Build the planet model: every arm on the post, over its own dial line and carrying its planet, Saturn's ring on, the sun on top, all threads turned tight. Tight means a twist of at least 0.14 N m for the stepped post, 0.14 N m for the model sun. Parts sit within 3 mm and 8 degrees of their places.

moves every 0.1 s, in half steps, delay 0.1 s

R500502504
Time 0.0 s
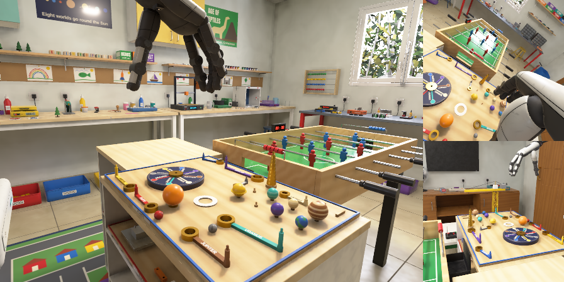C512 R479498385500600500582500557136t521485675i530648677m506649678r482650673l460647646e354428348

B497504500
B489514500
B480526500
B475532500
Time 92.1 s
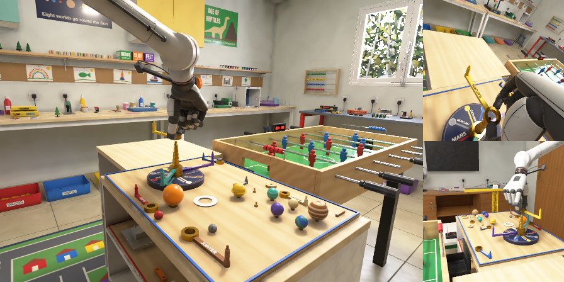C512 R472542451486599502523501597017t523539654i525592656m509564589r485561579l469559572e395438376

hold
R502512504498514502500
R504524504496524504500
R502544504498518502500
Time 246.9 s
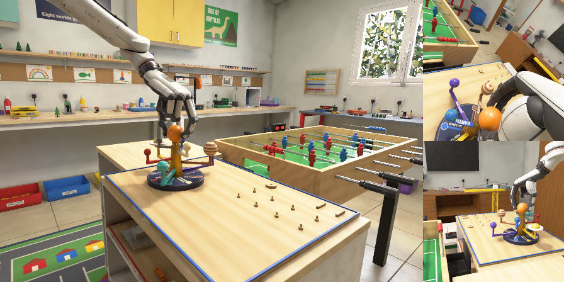C512 R471535452500600501592500461050t522529677i534600678m509601678r486561579l469560572e379435386

R504484502t500498500i500502500m500502500
R506472501t500497500i500502500m500502500
R514474498t500494500i500507500m500507500r500498505l501498504
R525490497498500500500t500497500m500506500l500498504
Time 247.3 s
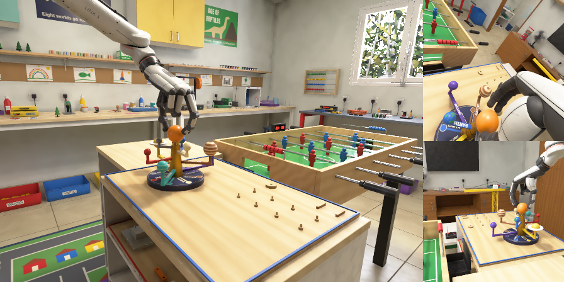C512 R472531452500600501592500461055t522527677i534603678m509604678r486561579l469560572e379434385

R529500509r500497509l501497508
R528502523i499501500r500499506l500499505
R532502522t501503500r500500505l500500504
R537504512t501504500m500499500r500500503l501500502
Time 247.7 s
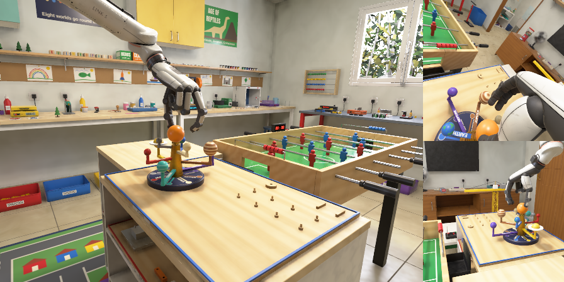C512 R478530454500600500592500461066t521522677i534609678m509609678r486558589l469556580e382436387

R539504496t500505500r500500503l501500502
R536504484r500500503l501500502
R527506473t496508499r500499502l500500502
R516506464t493509499r500499502l500499502
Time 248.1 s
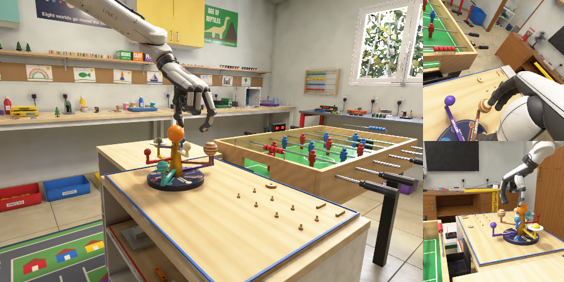C512 R485530453500600501592500461065t528522677i533609678m509608678r486558593l470557583e386438389

R498506460t490505499
R486506464t491499500l501499501
R475504475t494496500
R468504484t496494501
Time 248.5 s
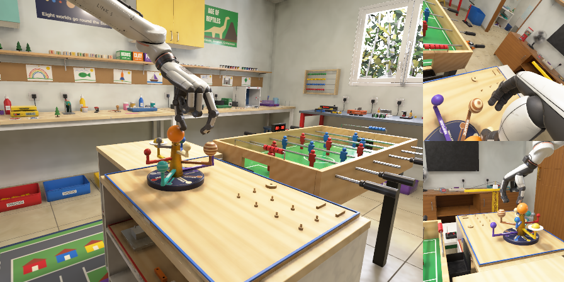C512 R485530444500600501592500461054t520533676i533609678m509608678r486557594l470555585e384436385

R460506496t498491501
R459506508t500489501
R465506522t503488501
R474506533t505492501
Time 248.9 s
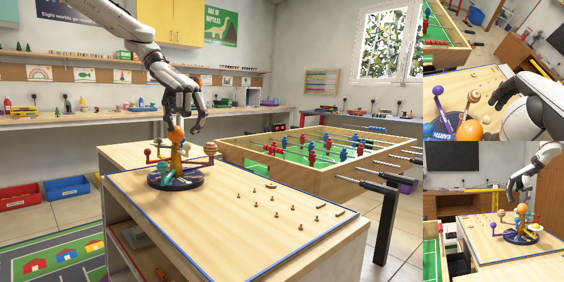C512 R477530443501600501592500461061t516526676i533609678m509608678r486557594l470555585e379433381

R488504539t505496501
R498504540t505499500
R512504538
R523504533t502502500
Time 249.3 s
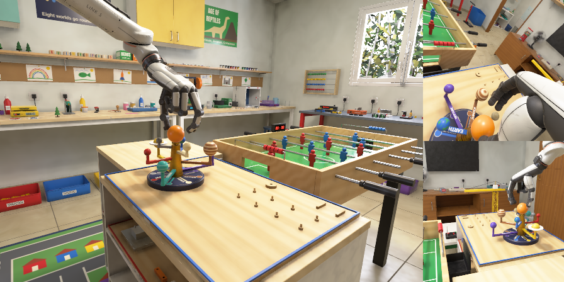C512 R475530451501600500592499461067t521520677i533609678m509608678r486557594l470555585e379434385

R532504524t501504500
R537504510t500505500
R539502496
R534502484t499506500
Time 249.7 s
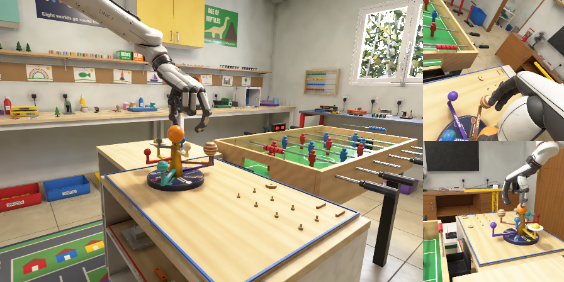C512 R482530454500600500592500461067t523520677i533609678m509608678r486557594l470555585e384438389

R527504473t496508499
R516504464t493508499
R500504460t489504499
R486504462t490499500
